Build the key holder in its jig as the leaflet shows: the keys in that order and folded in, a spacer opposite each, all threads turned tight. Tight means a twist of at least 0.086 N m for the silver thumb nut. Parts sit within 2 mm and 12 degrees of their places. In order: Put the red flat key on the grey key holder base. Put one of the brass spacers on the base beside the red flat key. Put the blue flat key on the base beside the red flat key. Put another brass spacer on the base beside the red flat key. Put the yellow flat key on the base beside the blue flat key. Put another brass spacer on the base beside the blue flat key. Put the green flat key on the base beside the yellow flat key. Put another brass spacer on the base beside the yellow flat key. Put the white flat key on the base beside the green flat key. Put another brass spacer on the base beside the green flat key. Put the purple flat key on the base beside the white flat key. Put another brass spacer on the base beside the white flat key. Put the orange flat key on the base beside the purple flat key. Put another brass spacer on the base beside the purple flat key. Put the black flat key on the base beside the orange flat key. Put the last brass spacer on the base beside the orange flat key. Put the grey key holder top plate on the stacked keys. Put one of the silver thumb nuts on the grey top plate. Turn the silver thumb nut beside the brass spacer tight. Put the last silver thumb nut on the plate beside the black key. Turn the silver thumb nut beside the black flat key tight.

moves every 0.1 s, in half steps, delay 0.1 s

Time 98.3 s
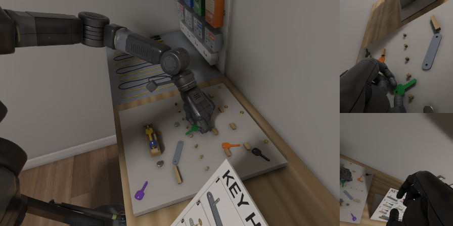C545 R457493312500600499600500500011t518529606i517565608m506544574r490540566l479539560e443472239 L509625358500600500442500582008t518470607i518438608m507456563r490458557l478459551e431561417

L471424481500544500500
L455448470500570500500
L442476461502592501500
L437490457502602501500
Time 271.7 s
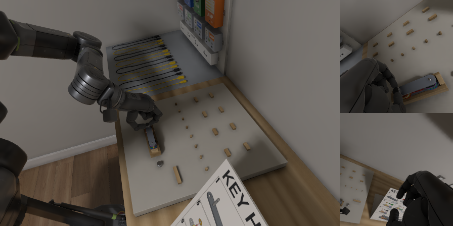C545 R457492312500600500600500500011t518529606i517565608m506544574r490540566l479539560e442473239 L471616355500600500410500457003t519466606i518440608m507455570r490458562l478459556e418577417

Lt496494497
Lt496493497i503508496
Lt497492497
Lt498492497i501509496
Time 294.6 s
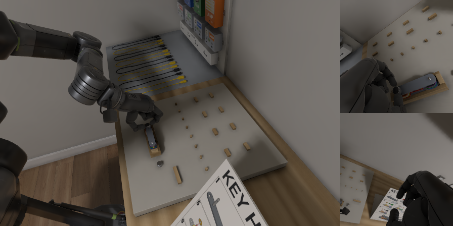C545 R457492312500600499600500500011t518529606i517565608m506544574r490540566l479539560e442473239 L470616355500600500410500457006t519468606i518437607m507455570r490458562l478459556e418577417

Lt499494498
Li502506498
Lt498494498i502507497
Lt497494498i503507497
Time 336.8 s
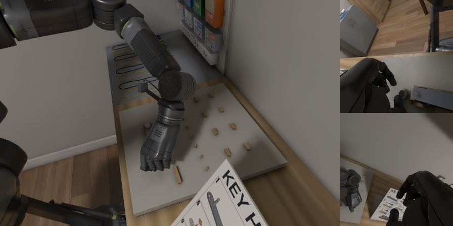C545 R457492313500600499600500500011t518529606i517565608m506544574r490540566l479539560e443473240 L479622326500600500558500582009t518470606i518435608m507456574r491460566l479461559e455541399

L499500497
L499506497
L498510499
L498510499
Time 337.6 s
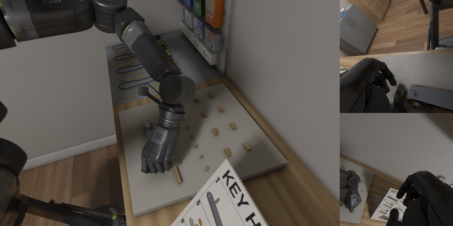C545 R457493312500600499600500500011t518529606i517565608m506544574r490540566l479539560e443473240 L479625326500600500557500582009t518470606i518435608m507456574r491460566l479461559e455543399

L498512499
L498510499
L498508499
L499504497
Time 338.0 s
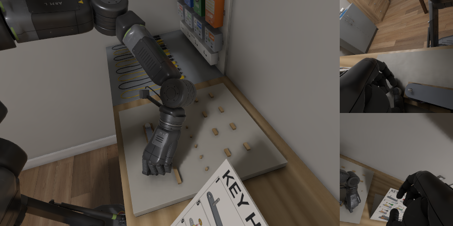C545 R457493312500600499600500500011t518529606i517565608m506544574r490540566l479539560e443473240 L479627326500600500557500582009t518470606i518435608m507456574r491460566l479461559e455545398

hold
L498498499
hold
Li499500501
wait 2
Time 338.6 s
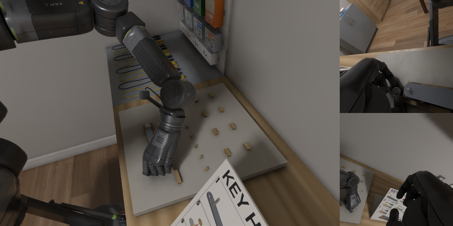C545 R457493312500600499600500500011t518529606i517565608m506544574r490540566l479539560e443473240 L479628326500600500557500582009t518470606i518436608m507456574r491460566l479461559e455545398

hold
Lt500496500i500504500
Lt500495500i501505500
Li501505500
Li501505500
Lt500501499i500502499
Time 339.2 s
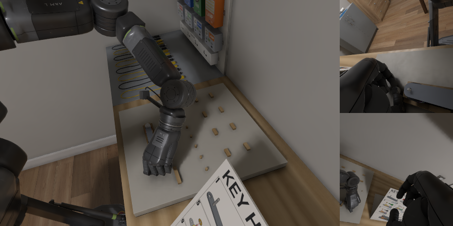C545 R457493312500600500600500500011t518529606i517565608m506544574r490540566l479539560e443473240 L479628326500600500557500582004t518467607i518439608m507456574r491460566l479461559e455545398

Lt500499498i500503498m500500498r500500498l500500499
Lt501496497i501505497m500500497r500500497l501500497
Lm500500497
Lt500494498i501506498m500500497r500500497l501499497
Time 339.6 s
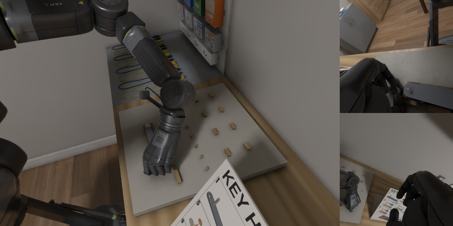C545 R457493312500600499600500500011t518529606i517565608m506544574r490540566l479539560e443473240 L479628326500600500557500582003t518467605i518440607m507456572r491460564l479461557e455545398

L497500497m500500497r499500497
Lm500500497l500500498
Li501506497m500500497r500500497l500500498
hold
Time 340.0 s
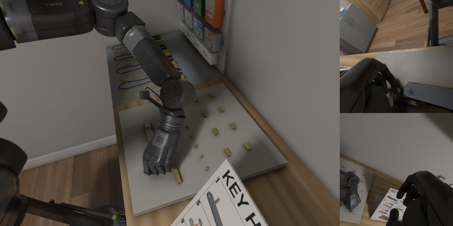C545 R457493313500600499600500500011t518529606i517565608m506544574r490540566l479539560e443473240 L479628326500600500557500582003t518467606i518441608m507456568r490460560l479460554e455545398

Lm500500497r500499497l500499498
hold
Lm500500497l500499498
Lr500499498
hold
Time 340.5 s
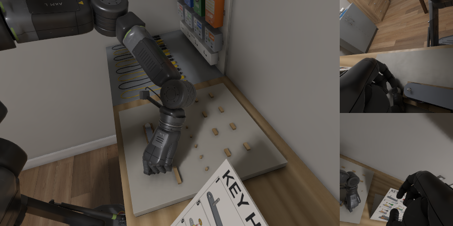C545 R457493313500600499600500500011t518529606i517565608m506544574r490540566l479539560e443473240 L479628326500600500557500582003t518467606i518441608m507456564r490459557l478459551e455545398

L499498497m500499499r500499499
L498484499500498500500
L498466499500494500500
L497440503500476500500
L494422506500452500500e471448553
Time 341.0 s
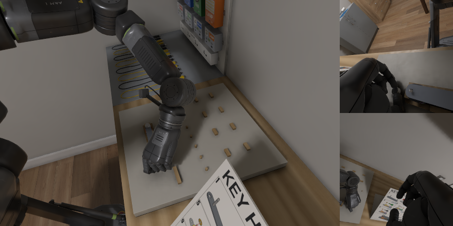C545 R457493312500600499600500500011t518529606i517565608m506544574r490540566l479539560e443473240 L479625326500600500556500583003t518467606i518441608m507455563r490458556l478459551e454544399

L493432514500426500500e458442566
L492460518500412500500e456442561
L492484518500412500500
L492492512500428500500
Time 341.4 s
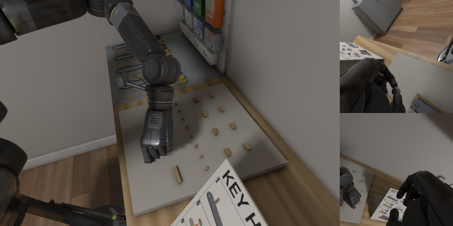C545 R457493313500600499600500500011t518529606i517565608m506544574r490540566l479539560e443473240 L478614329500600501509499600003t518467606i518441608m507455563r490458556l478459551e446531412

L494496506500442500500
L496498505500450500500
L495498507500452500500e492470506
L491498507500452500500e476516528
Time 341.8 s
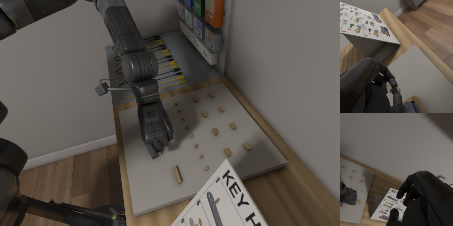C545 R457493312500600499600500500011t518529606i517565608m506544574r490540566l479539560e443473240 L478613331500600500471500596003t518467606i518441608m507455563r490458556l478459551e444523414

Re500498500 L490500509500444500500e460566543
L494500511500436500500e453592543
L497498514501432498500e454594535
L497496516501420498500
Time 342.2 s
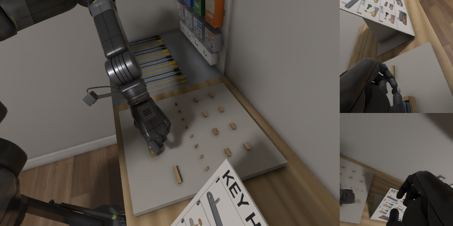C545 R457493313500600499600500500011t518529606i517565608m506544574r490540566l479539560e443473240 L476614333499600500442499582003t518467606i518441608m507455563r490458556l478459551e438533420

L494498517501404498500
L494496517501394498500
L494496517501396498500e529546466
L495496515501416498500e531532464
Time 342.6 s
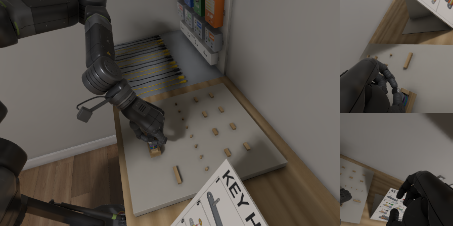C545 R457492312500600500600500500011t518529606i517565608m506544574r490540566l479539560e443473239 L475613337500600500404500527003t518467606i518441608m507455563r490458556l478459551e436549419

L495498509501442498500
L497500503502468501500
hold
hold
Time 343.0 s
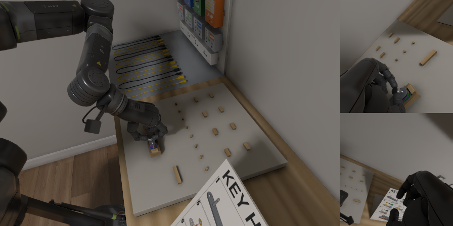C545 R457493312500600499600500500011t518529606i517565608m506544574r490540566l479539560e443473240 L475613340500600500400500491003t518467606i518441608m507455563r490458556l478459551e439552415

hold
hold
L499500496
L503502492
L503504492
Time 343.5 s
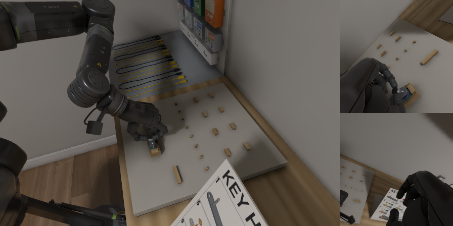C545 R457493313500600499600500500011t518529606i517565608m506544574r490540566l479539560e443473239 L475613339500600500400500491003t518467606i518441608m507455563r490458556l478459551e440552414

L500506494
L499506497
L499506497
L499504497
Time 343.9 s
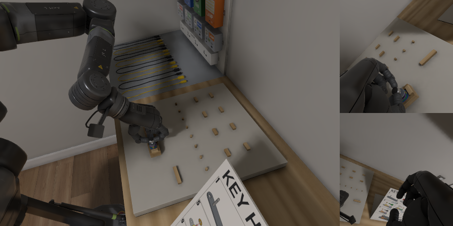C545 R457493312500600499600500500011t518529606i517565608m506544574r490540566l479539560e443473240 L475615339500600500400500491003t518467606i518441608m507455563r490458556l478459551e440553414

hold
L499504497
L499506497
hold
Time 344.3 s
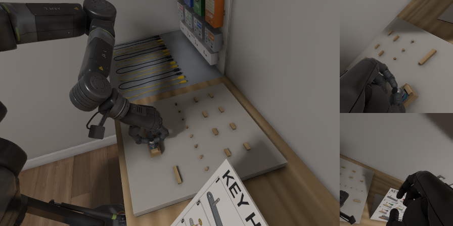C545 R457493313500600499600500500011t518529606i517565608m506544574r490540566l479539560e443473240 L475616339500600500400500491003t518467606i518441608m507455563r490458556l478459551e440554413

hold
L499498497
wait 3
Li501507496r499499500
hold
Lt501497499i501502499m500500501r500501501l500500501
Lt500501500i500496500m500500502r501501502
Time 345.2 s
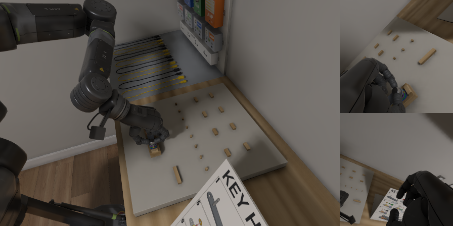C545 R457493313500600499600500500011t518529606i517565608m506544574r490540566l479539560e443473239 L475616339500600500400500491003t518467606i518441608m507455563r490457556l478459551e440554413

Lt500502500i500495500m500500503r501501502l500501502
Lt501502500r500500502l501501502
Li499498500m500500502r500500502
Lm500500502l501500502
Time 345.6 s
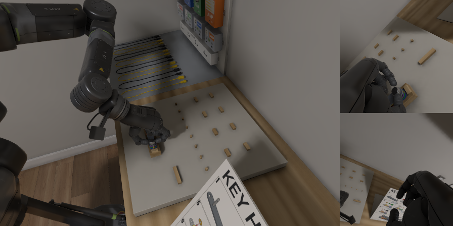C545 R457493312500600499600500500011t518529606i517565608m506544574r490540566l479539560e443473239 L475616338500600500400500491008t518469606i518436608m507455566r490459559l478460553e440554413

Li500501500r500501502
Lt501498499i501503499m500500502
Lt500495499i501507499l500500501
Lt500492498i501509498r500500501
Lt499493498i501508498
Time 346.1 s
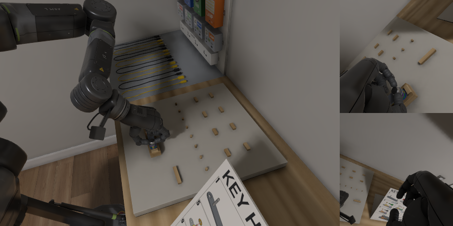C545 R457493313500600499600500500011t518529606i517565608m506544574r490540566l479539560e443473240 L475616339500600500400500491004t519467605i518440607m507455569r491460561l479460555e440554413

Lt498494498m500500501
hold
Lt497494497i503507497
Lt497493497
Lt496493497i503508497l500500501
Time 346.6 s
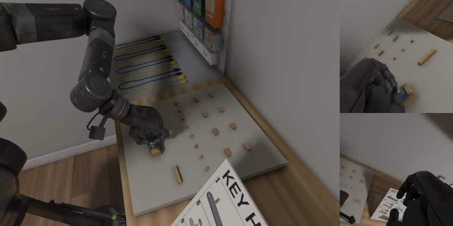C545 R457493312500600499600500500011t518529606i517565608m506544574r490540566l479539560e443473240 L475616339500600500400500491003t517466606i519440608m507455569r491459562l479460556e440553413

Lt496492498i502508497
Li502508497
Lt499492498i501508497
Lt498499500i502501500
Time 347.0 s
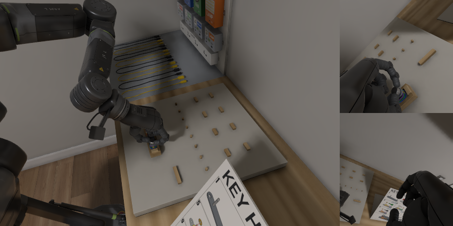C545 R457493312500600499600500500011t518529606i517565608m506544574r490540566l479539560e443473240 L475616338500600500400500491000t511464606i525443608m507455570r491459562l478460557e440553413

Lt496503500i503498500
L498500499i503496500r500500501
Lt500503500i501496500
Lt505503500i495495500
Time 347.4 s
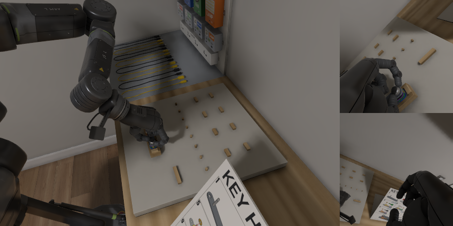C545 R457493313500600499600500500011t518529606i517565608m506544574r490540566l479539560e443473240 L475616339500600500400500491002t507465606i528442608m507455570r491459562l478460557e440554413

Lt510503500i491496500
Lt510502500i490497500
Lt507500499i494501499
Lt503496499i498505499
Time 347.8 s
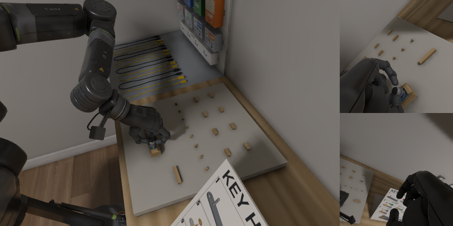C545 R457493313500600499600500500011t518529606i517565608m506544574r490540566l479539560e443473240 L475616339500600500400500491007t516469606i520436608m507455570r491459563l478460557e440554413

Lt501493498i501509498
Lt499493499i501508498
hold
Lt498494498i502507497
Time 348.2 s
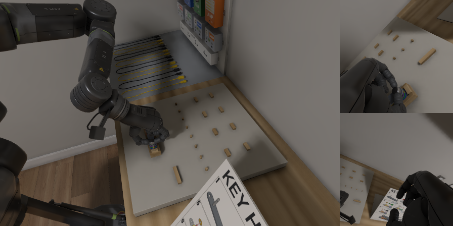C545 R457493313500600499600500500011t518529606i517565608m506544574r490540566l479539560e443473240 L475616339500600500400500491004t519467606i518440608m507455570r491459563l478460557e440554413

Lt497494497
Lt497493497i503507497
Lt497492497i503508497
Lt497492497i503508497
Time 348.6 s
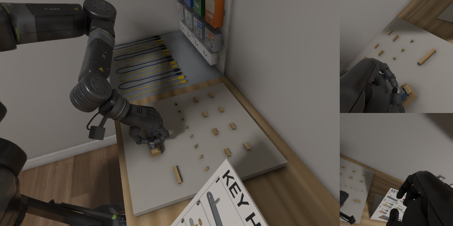C545 R457493312500600499600500500011t518529606i517565608m506544574r490540566l479539560e443473240 L475616338500600500400500491003t515466606i521441609m507455570r491459563l478460557e440553413

Lt498492497
Lt499492498i501508497
Lt497498500i502502499
Lt497500500i503499500
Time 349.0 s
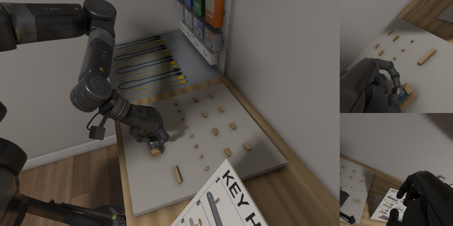C545 R457493312500600499600500500011t518529606i517565608m506544574r490540566l479539560e443473240 L475616338500600500400500491000t510464606i526443608m507455570r491459563l478460557e440553413

Lt496502500i503497500
Lt499503500i502496500
Lt503503499i497495499
Lt509503499i492495499
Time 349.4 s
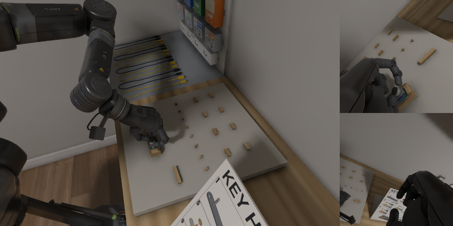C545 R457493313500600499600500500011t518529606i517565608m506544574r490540566l479539560e443473240 L475616339500600500400500491002t507466606i529441608m507455570r491459563l478460557e440554413

Lt511503500i490497500
Lt508501500i493500500
Lt504498500i497504500
Lt501494499i500507499
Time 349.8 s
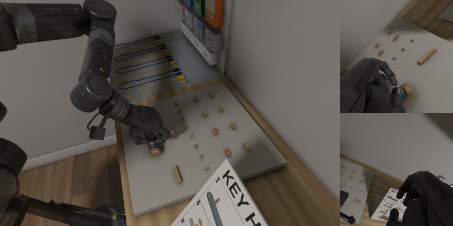C545 R457493313500600499600500500011t518529606i517565608m506544574r490540566l479539560e443473240 L475616339500600500400500491008t518469606i519436608m507455570r491459563l478460557e440554413

Lt500492498i501509498
Lt499493498
Lt498494498
Lt498493497i502507497
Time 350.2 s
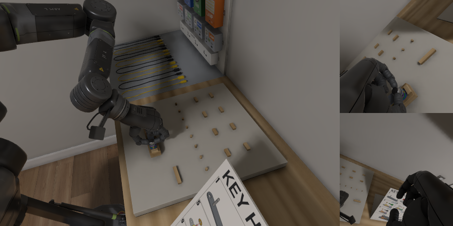C545 R457492312500600499600500500011t518529606i517565608m506544574r490540566l479539560e443473240 L475616338500600500400500491004t518467606i518440608m507455570r491459563l478460557e440554413

Lt497493497i503507497
Lt497493497i503507497
Lt497492497i503507497
Lt498492497i502508497
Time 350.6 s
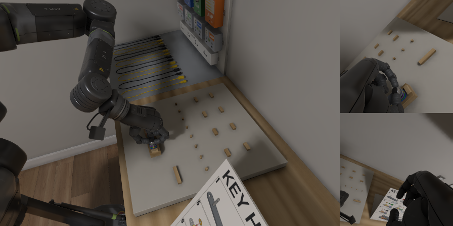C545 R457493312500600499600500500011t518529606i517565608m506544574r490540566l479539560e443473240 L475616338500600500400500491002t515466606i521441608m507455570r491459563l478460557e440554413

Lt498492498i501508497
hold
Lt497499500i502500500
Lt497502499i504498499
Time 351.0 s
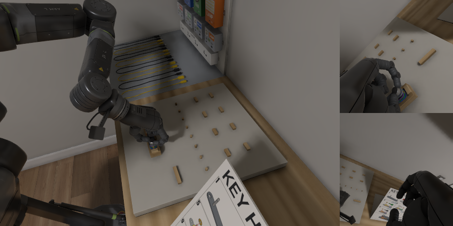C545 R457492312500600499600500500011t518529606i517565608m506544574r490540566l479539560e443473240 L475616338500600500400500491000t510464606i525443608m507455570r491459563l478460557e440553413

Li503497499
Lt501503500i500496500
Lt506503500i494495500
Lt510503500i490496500
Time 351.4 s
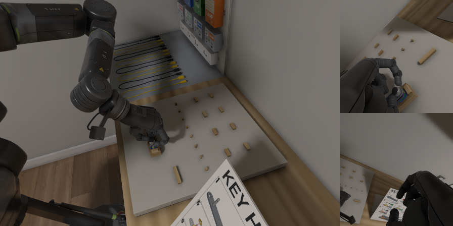C545 R457493313500600499600500500011t518529606i517565608m506544574r490540566l479539560e443473240 L475616339500600500400500491003t507466606i528440608m507455570r491459563l478460557e440554413

Lt510502500i491497500
Lt506499500i495501500
Lt502496499i499506499
Lt500493498i501509498
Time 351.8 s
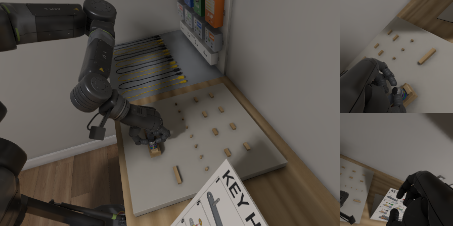C545 R457492312500600499600500500011t518529606i517565608m506544574r490540566l479539560e443473239 L475616339500600500400500491007t518468606i518436608m507455570r491459563l478460557e440554413

Lt499493498i501508498
hold
Lt498494498i502506498
Lt497494497
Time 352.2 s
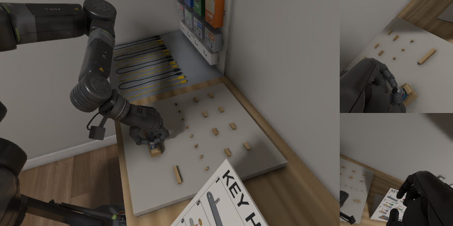C545 R457492312500600499600500500011t518529606i517565608m506544574r490540566l479539560e443473240 L475616338500600500400500491003t518466606i518440608m507455570r491459563l478460557e440554413

Lt497493497i503507497
Lt497493498i503507497
Lt497492498i503508497
hold
